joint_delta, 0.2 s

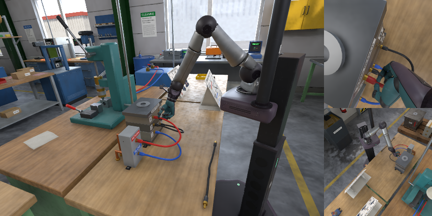R joints -50 47 -18 109 88 29 39, 420 367 165, -2 89 -46, 22 -44 -87, 0, tips 18 33 108, 19 52 109, 7 45 62, -10 43 55, -22 42 51. Torso joints 860. Base. Camera -277 968 664, 67 -61 -42, -69 -72 -6

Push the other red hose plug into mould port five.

R502495506510520493479500t502524482i506477479m500500500r500499501l500500500 B500500500
